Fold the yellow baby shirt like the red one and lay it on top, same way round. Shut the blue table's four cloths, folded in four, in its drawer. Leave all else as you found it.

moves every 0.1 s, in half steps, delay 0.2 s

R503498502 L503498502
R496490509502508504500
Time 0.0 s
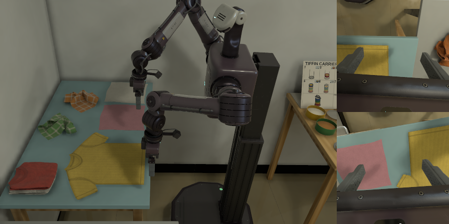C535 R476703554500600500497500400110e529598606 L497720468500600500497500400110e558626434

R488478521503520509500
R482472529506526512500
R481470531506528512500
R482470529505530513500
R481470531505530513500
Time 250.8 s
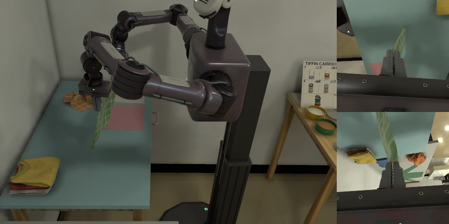C535 R452679564492578438599501488002e528622639 L445678501500600508401499512002e488607436

hold
hold
hold
hold
hold
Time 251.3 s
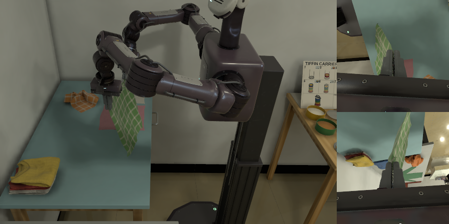C535 R456680566492579439599500486002e533622640 L448680504501600509401500513002e491607438

hold
L505498496
hold
hold
hold
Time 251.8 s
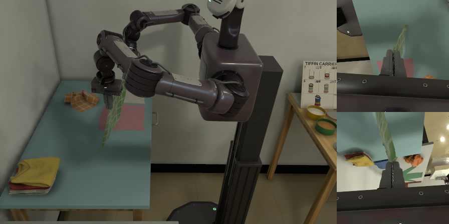C535 R458679567491579439599500486002e534622640 L450679504501600509401500514002e491607437

hold
hold
hold
hold
hold
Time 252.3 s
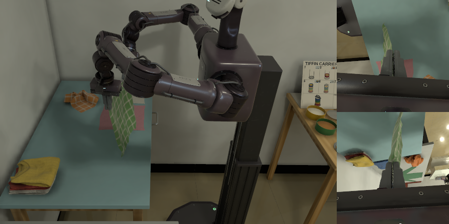C535 R457680567491579439599500486002e534622640 L450679504501600509401500514002e491607437

hold
hold
hold
hold
hold
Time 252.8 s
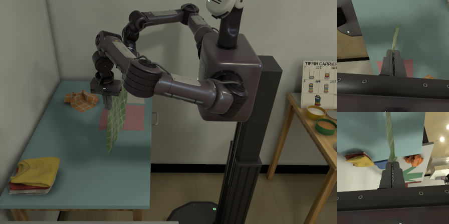C535 R457680567491579439599500486002e534622640 L449680504501600509401500514002e491607437

hold
hold
hold
hold
hold
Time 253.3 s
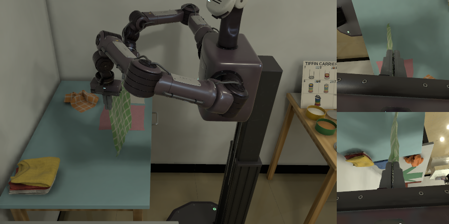C535 R457680567491579439599500486002e534622640 L449680504501600509401500514002e491607437

hold
hold
hold
hold
hold
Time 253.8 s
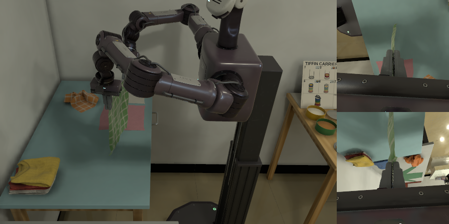C535 R457680567491579439599500486002e534622640 L449680504501600509401500514002e491607437

hold
hold
hold
hold
hold
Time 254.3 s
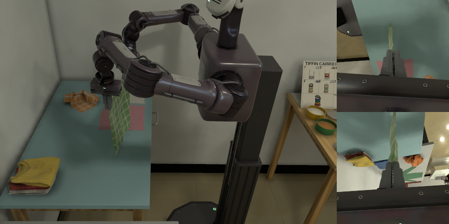C535 R457680567491579439599500486002e534622640 L449680504501600509401500514002e491607437

hold
hold
hold
hold
hold
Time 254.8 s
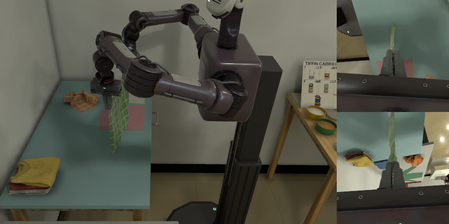C535 R457680567491579439599500486002e534622640 L449680504501600509401500514002e491607437

hold
hold
R505502482500498500500 L511502481500498500500e506494487
R508506464500496500500 L518506464500496500500e516486470
R509506455500494500500 L519508455500494500500e519484465
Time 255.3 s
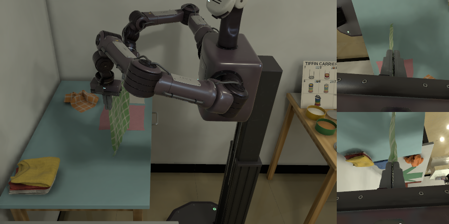C535 R457680566491579439599500486002e533622640 L450680504501600509401500513002e492606436

R511506456500494500500 L520508453500494500500e520484468
R510506458500494500500 L519508458500494500500e520486468
R508508460500494500500 L520508460501494498500e521482473
R507508461500496500500 L518508459501496498500e524482473
R509508462500496500500 L519508458500496500500e524486473
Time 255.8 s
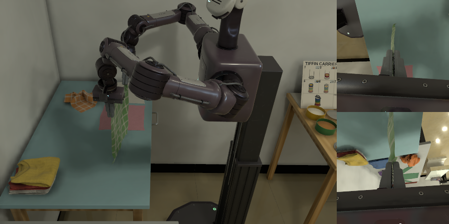C535 R459683554496579439600500493002e527620637 L455682491501600509400500507002e498601425

R510506461500494500500 L519508458500494500500e520494470
R507508461500494500500 L517510461500494500500
R495518475 L503518475
R484526491 L487526491
R480530501 L478530500
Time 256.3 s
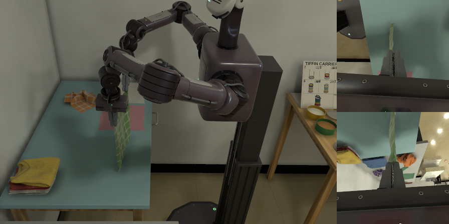C535 R460685545499579438600500497002e521618634 L458685482500600509400500503002e503600418

R478530504 L477530501
R476524503 L477526501
R474520499 L476520500500500500500
R472518498501500498500 L472516498501500498500
R472516498 L470518498
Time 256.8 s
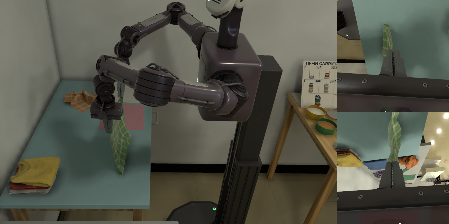C535 R453693545499579438600499497002e515619631 L451693482501600509400501503002e499604422

R471516500 L470518498499500497500
R471518500499500497500 L471518500
R471518500 L473516501
R471516500 L473518501501500498500
R471516500501502498500e470496472 L471518500
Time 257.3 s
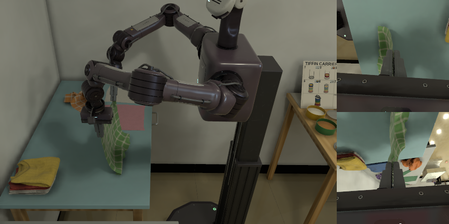C535 R444699545501579438600497498002e508620626 L443698482503600509400503503002e494608428

R471518500e468500468 L472518498
R471516500501500498500 L472518498498500499500
R473518501 L471518500499500497500
R471520500 L471520500
R471522500 L471522500
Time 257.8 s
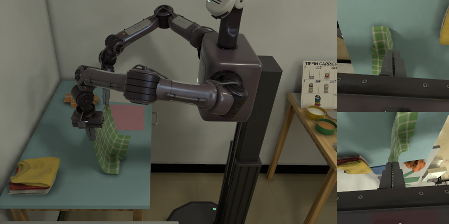C535 R435704545502579439600495497002e501621619 L434704482505600508400505503002e490612436

R472522498 L474524499
R472522498 L472522498
R473524501 L471522500
R473522501 L473524501
R471522500 L474524499
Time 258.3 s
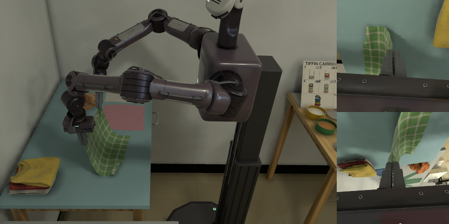C535 R427710546502579439600495497002e495625613 L425710482506599509400505503002e486618445

R471522500 L475524497
R471524500 L472522498
R476522500 L474520499
R487512498 L488512499
L501502498
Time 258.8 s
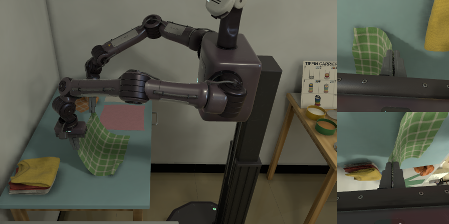C535 R418717546502579439600495497002e489630604 L416717482506599509400506503002e484627457

R504496498
hold
hold
hold
L508500496
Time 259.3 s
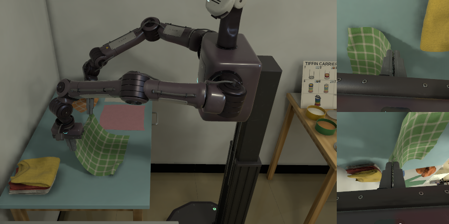C535 R417718546502579439600495497002e489630604 L414718483505599509400505503002e484628458

R502498497498500499500 L509500494
R502498497 L509500494
hold
hold
hold
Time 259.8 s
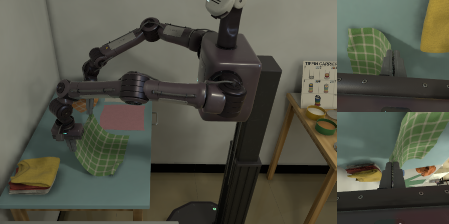C535 R416719546502578438600495497002e488631603 L414719482505599509400505503002e484627458

hold
R514504500503500507500 L519506496500500507500
R526508501505500513500 L528510498500500514500
R530506499503500517500 L531506497500498517500
R529504500503500517500 L532506500501498516500
R528508502503500517500 L528506502501500516500
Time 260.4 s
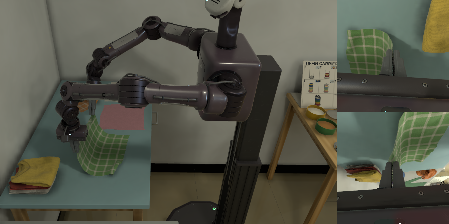C535 R421721546495580440600505497002e492630610 L420721482495600508400495502002e485624444

R526510501503500517500e517496524 L525508503501500516500
R526512501504502515500 L526514501500500517500
R527514499504502512500 L530516499500500517500
R530516499503500514500 L530516499501500516500
R532516500503500514500 L530516499501500516500
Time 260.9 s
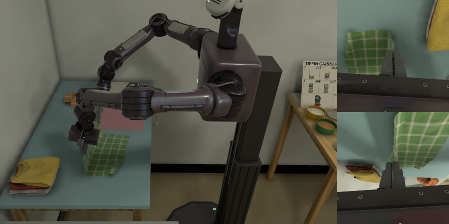C535 R428724546483580443598519497002e499629618 L426724483480598509402479502002e489624430

R530516499504500512500 L530518499500500514500
R529518500504500512500 L529516500500500514500e508506481
R529518500503502514500 L529516500501500516500e507506483
R530516499501502513500e521524519 L530516499501500516500e506510485
R530516499504500512500e516526519 L530516499501500516500e507512483
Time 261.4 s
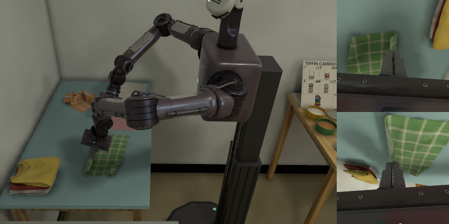C535 R435729547472579445595531497002e504631624 L434729483466594510406466502002e492625422

R529516500504500512500 L530516499500500517500e506510487
R529518500503502514500 L530520499500500517500e505514489
R530522499503502514500 L529524500500502517500e504524488
R530524499504502515500e515522510 L530526499500502517500e510532482
R530524499504500515500e519530511 L528524498500500517500e512542479
